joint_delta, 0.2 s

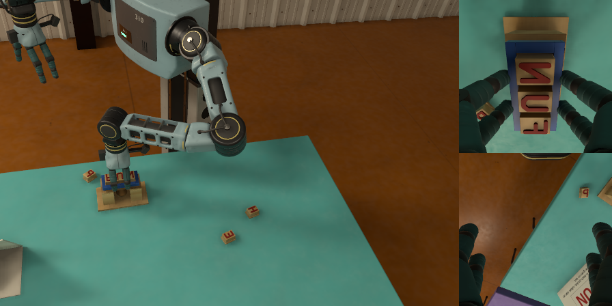R joints 87 28 -63 107 96 -115 -11, 403 -80 339, 0 0 -100, 0 100 0, 112, tips 19 -66 131, 19 66 131, -19 66 131, -19 -66 131. L joints 45 63 -66 126 -115 87 118, 362 221 84, 0 -1 -100, 51 86 -1, 46, tips 19 30 130, 19 -32 131, -19 -31 131, -19 31 131. Torso joints 679. Base. Camera 840 1009 1110, -55 -45 -70, -69 71 9

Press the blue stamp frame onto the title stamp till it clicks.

R501500500499501499500500 L501501502503503502502485t500489498i500518496m500518496r500484497 B500500500
